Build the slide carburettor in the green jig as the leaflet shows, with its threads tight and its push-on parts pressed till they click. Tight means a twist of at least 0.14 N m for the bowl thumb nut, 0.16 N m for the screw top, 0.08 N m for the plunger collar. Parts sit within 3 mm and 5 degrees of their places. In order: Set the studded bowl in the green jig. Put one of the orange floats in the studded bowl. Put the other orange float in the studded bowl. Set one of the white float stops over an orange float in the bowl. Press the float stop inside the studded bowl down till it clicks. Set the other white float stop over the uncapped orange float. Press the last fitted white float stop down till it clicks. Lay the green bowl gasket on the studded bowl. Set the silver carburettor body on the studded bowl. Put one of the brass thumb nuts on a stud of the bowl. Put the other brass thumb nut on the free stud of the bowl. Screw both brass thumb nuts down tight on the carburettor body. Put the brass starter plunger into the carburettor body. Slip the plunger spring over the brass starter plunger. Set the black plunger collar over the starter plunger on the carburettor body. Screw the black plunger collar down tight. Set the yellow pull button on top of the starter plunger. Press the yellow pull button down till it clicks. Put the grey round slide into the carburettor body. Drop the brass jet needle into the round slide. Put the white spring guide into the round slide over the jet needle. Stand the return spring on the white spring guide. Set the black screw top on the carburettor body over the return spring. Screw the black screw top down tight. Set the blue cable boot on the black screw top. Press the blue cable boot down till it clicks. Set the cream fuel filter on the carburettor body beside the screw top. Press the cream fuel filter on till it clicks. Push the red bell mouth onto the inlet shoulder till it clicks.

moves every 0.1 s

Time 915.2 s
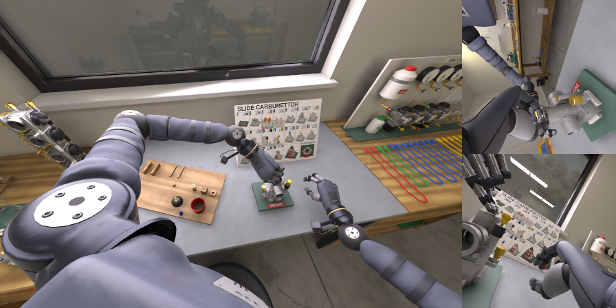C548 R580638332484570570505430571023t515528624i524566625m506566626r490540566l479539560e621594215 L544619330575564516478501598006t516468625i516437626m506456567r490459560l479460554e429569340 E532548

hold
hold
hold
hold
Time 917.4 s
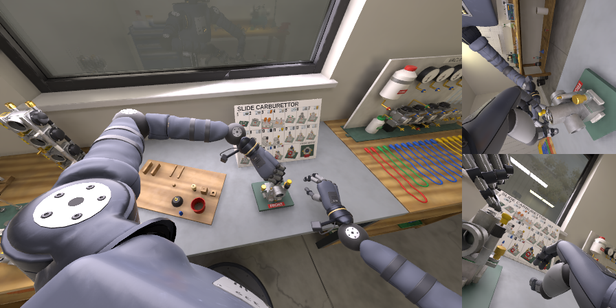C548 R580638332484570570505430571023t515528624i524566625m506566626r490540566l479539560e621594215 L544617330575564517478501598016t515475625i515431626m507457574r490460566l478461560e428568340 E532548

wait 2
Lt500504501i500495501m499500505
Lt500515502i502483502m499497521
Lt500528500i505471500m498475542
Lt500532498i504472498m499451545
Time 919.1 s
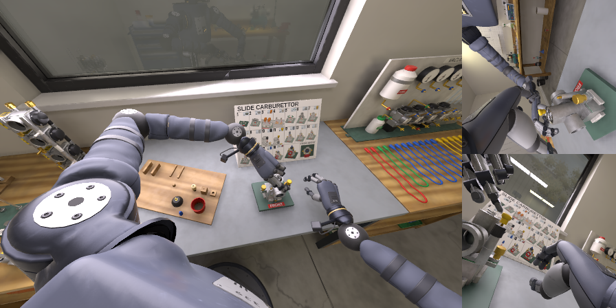C548 R580638332484570570505430571023t515528624i524566625m506566626r490540566l479539560e621594215 L544617330575564517478501598096t515512623i524394624m506394625r490460566l478461560e428568340 E532548

L498483500t500482502i500512501m500512500
L491480499500499501500i500512501m500512500
L483483498499498502500t500488500i500511500m500512500
L476491497496493504500t500496500i500511500m500512500
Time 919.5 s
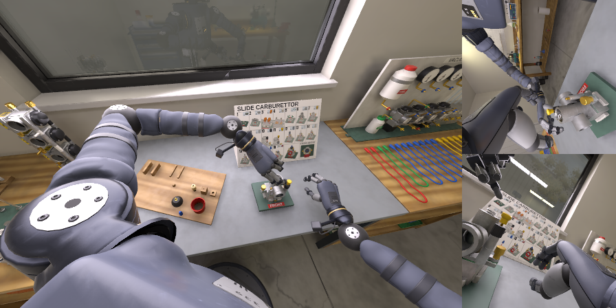C548 R580638332484570570505430571023t515528624i524566625m506566626r490540566l479539560e621594215 L539609330573566518475501597070t515494625i523409626m506408625r490460566l478461560e424565339 E532548

L472502496493489506500t500498500i500505500m500507500e474487490
L465509496492487508500t501482498i500506500m500506499r500500499l501500499
L460512496491486509500t500497500i500502500m500503500r500500501l501500500
L457514495491486509500t500495500i500503500m500504500r500500501
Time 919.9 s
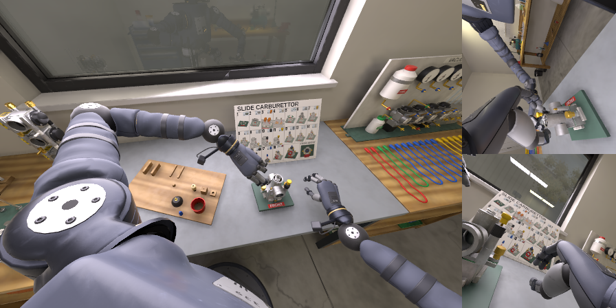C548 R580638332484570570505430571023t515528624i524566625m506566626r490540566l479539560e621594214 L523613328561576522456509589054t515485624i523416626m506416625r490460566l479461559e411560333 E532548

L456514495491486508500t500505501i500502500r500500501
L456514495492486508500t500503500
L457514495491486509500
L457514496491487509500
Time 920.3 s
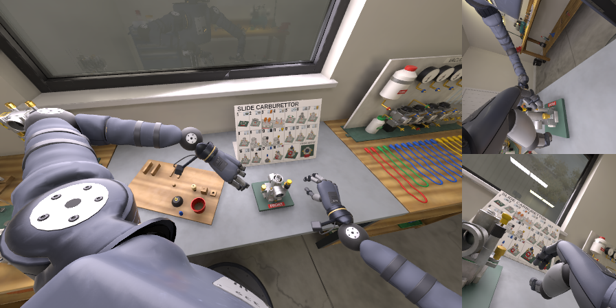C548 R580638332484570570505430571023t515528624i524566625m506566626r490540566l479539560e621594215 L504620326546586523437513577056t515489625i523417626m506418625r490460566l479461560e397556322 E532548

L457514496491487509500
L457514496492486508500
L457514496492486508500
L457514496491486509500
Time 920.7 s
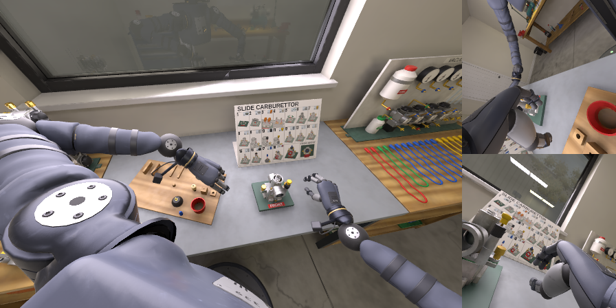C548 R580638332484570570505430571023t515528624i524566625m506566626r490540566l479539560e621594215 L485626324531593520422513561056t515489624i523417626m506418625r490460566l479461560e387552309 E532548

L457514496491486509500
L457514497492486509500
L457514497492487509500e487491473
L457514497491487508500
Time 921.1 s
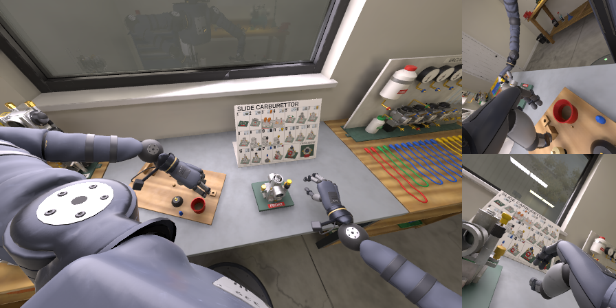C548 R580638332484570570505430571023t515528624i524566625m506566626r490540566l479539560e621594215 L466632323516598512410509542056t515489624i523417626m506418625r490460566l479461560e381546297 E532548

L457514497492486508500
L460513497492487508500
L464512497493489508500
L471510498494491506500
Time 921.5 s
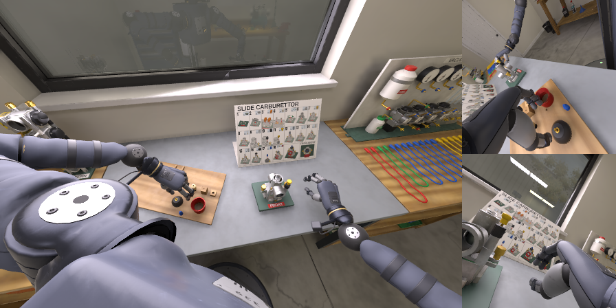C548 R580638332484570570505430571023t515528624i524566625m506566626r490540566l479539560e621594215 L449638321503600503403502525056t515489624i523417626m506418625r490460566l479461560e378542289 E532548

L477508499496493505500
L488504499498496503500
L496501500
hold
L500500500
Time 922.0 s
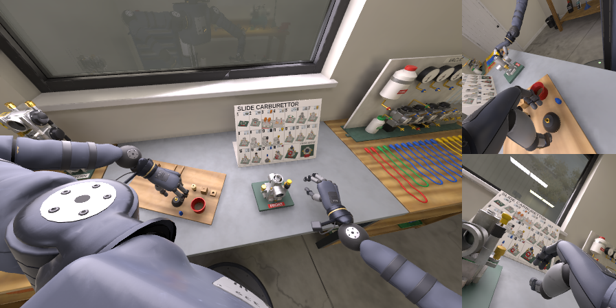C548 R580638332484570570505430571023t515528624i524566625m506566626r490540566l479539560e621594215 L445639321500600500402500519056t515489624i523417626m506418625r490460566l479461560e377541287 E532548

L500501500
L500506500
L500513500
L500519500
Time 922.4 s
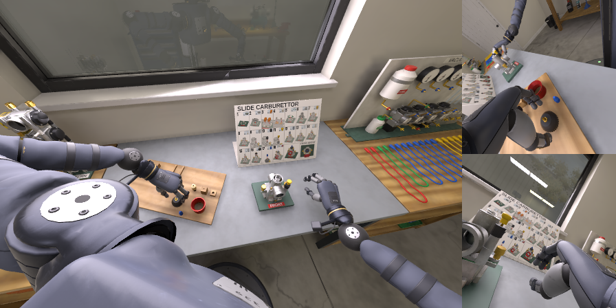C548 R580638332484570570505430571023t515528624i524566625m506566626r490540566l479539560e621594215 L445642321500600500402500519056t515489624i523417626m506418625r490460566l479461560e378542289 E532548

L501521500
L500518500
L500512500
L500506500
